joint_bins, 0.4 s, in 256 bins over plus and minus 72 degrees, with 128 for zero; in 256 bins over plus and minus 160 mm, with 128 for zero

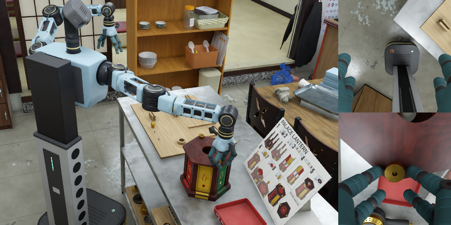R joints 81 119 -87 41 -83 90 129, -4 -793 210, 1 0 -100, 89 -46 0, 32, tips 19 -24 131, 19 24 131, -19 20 130, -19 -21 130. L joints 119 32 -96 96 -65 97 -25, 440 93 355, 0 0 -100, 0 -100 0, 112, tips 19 66 131, 19 -66 131, -19 -66 131, -19 66 131. Torso joints 722. Base. Camera -1129 -1136 1126, 76 40 -52, 49 -87 5

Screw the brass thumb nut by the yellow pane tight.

128 128 130 133 126 129 45 70 128 128 128 128 128 128 128 129 128 128 127 128 128 128 128 128 128 128 128 255 128 128 128 128 128 128 128 128 128 128 128 128 127 128 128 128
